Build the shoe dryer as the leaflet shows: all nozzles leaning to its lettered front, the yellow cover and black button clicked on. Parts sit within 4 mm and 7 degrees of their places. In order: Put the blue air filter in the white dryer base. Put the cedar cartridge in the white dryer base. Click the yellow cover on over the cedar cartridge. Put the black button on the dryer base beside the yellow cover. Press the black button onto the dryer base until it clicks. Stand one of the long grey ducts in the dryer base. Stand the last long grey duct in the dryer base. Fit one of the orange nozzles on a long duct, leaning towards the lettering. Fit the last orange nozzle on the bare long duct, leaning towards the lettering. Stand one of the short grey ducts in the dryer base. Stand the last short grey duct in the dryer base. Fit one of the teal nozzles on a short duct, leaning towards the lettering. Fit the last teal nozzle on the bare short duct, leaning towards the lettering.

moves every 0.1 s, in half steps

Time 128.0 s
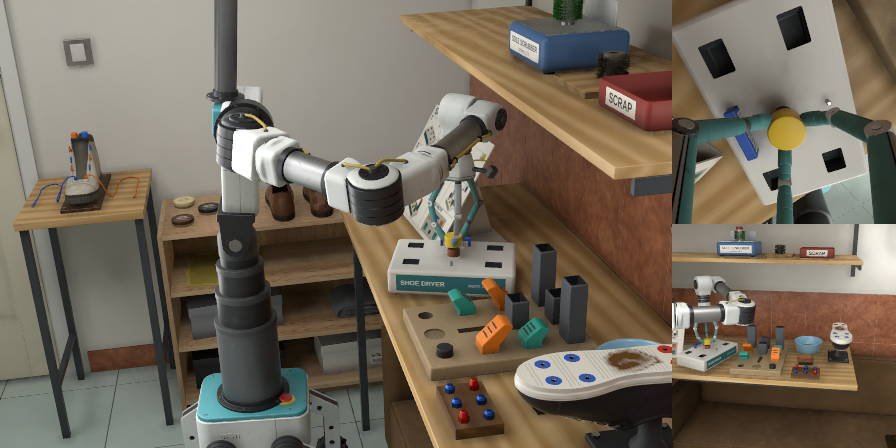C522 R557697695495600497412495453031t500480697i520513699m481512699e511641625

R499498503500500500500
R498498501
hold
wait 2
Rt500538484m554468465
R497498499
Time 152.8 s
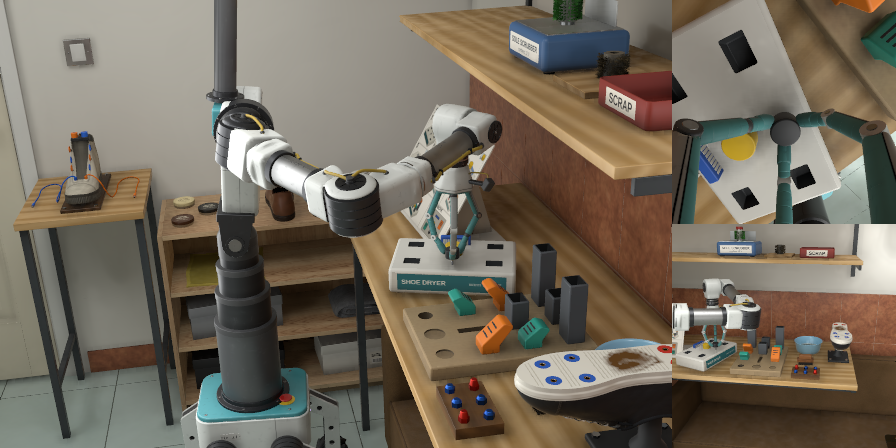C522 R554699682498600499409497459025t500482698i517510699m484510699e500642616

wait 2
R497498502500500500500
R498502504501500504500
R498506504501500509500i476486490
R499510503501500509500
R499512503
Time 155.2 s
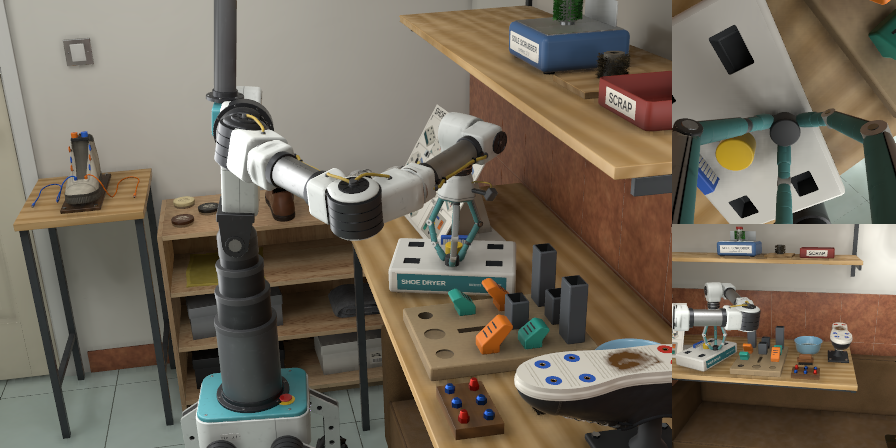C522 R554704682494600499409494460027t500481698i518511699m483510699e501644617

Rt500499500i501501500m499500500
Rt500498500i501501500m498500500
Rt500498500i501501500m498501500
Rt500498500
Rt500499500
R497494502t500498500i501500500m498501500
R497484502501500497500t500498501i502500501
R496474501500500493500t500497501
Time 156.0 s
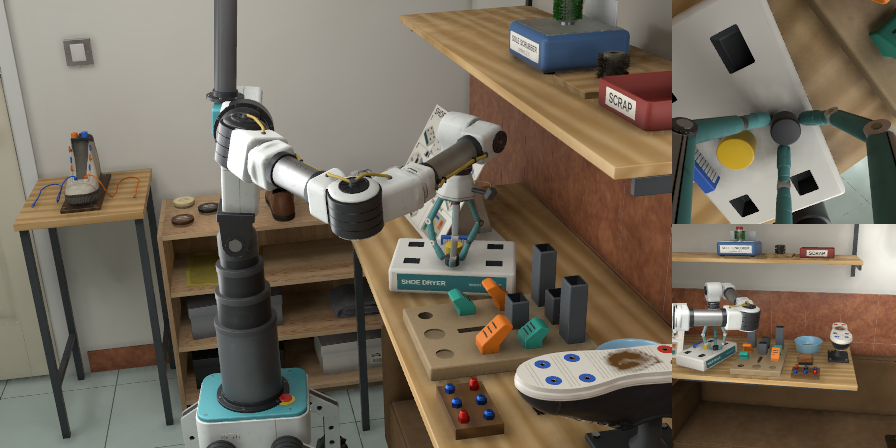C522 R554703682494600499409494459035t500477698i521512699m479512699e501644617

R496466501500500490500m499501501
R496466501500500490500
R496474501
R496484501
R496490501501500497500
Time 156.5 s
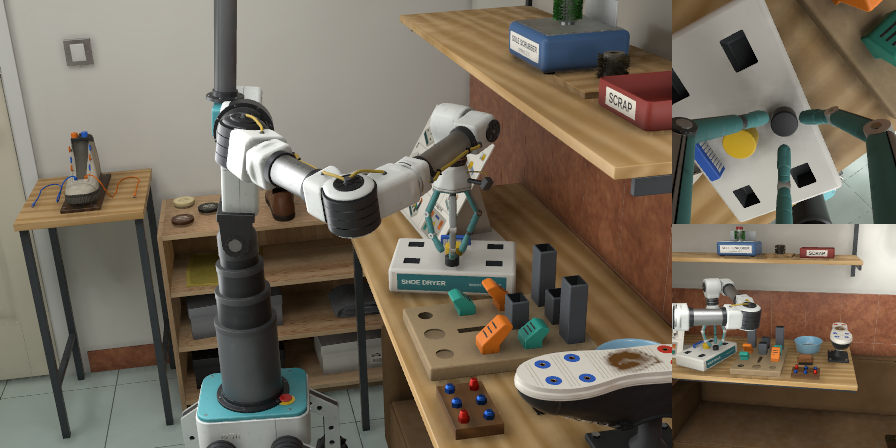C522 R554698682499600500409499459038t500475699i522513700m478513700e499642615

hold
Ri501500500
Rt500503501i496498500m504497500
Rt500504501i495497500m505497500
Rt500505500m505497500
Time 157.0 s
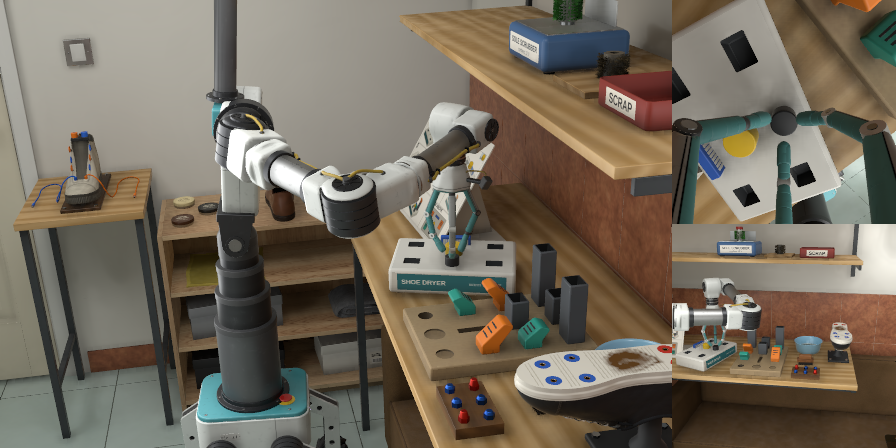C522 R554698682500600500409500459030t500478700i518510700m482510700e499642615

Rt500506500i495497500m505497500
Rt500506500i495497500m505497500
Rt500505500i495497500m505497500
Rt500506500i495497500m505497500
Rt500506500i495497500m505497500
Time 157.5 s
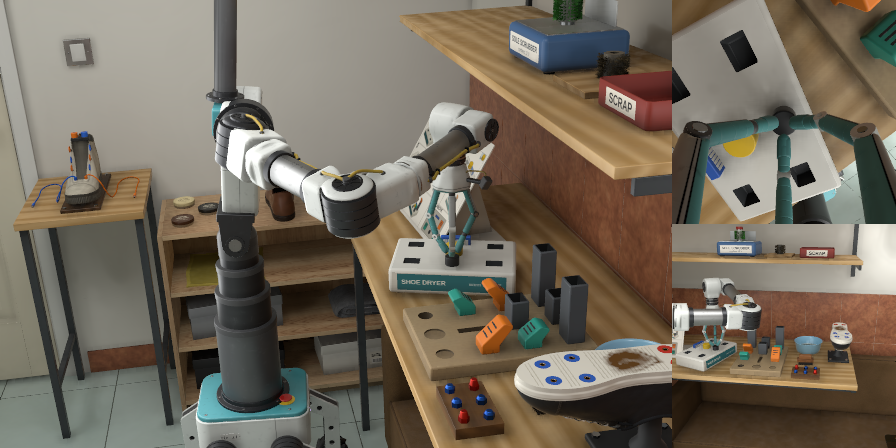C522 R554698682500600500409500459013t500487700i511506700m489506700e499642615

Rt500506500i495497500m505497500
Rt500506500i495497500m505497500
Rt500506500i495497500m505497500
Rt500503499i496498499m504498499
R498500501t500512495i486492493m515492493
R498502501t500506498i493496497m508496497
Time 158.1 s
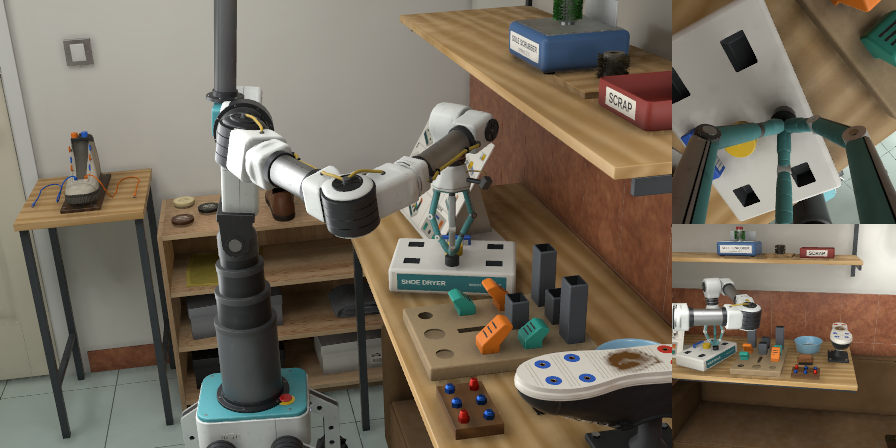C522 R554698682500600500409500459000t500495699i505503700m495503700e499642615

R498504501
hold
Rm507496497
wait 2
R498500504
R498506504
R498512504
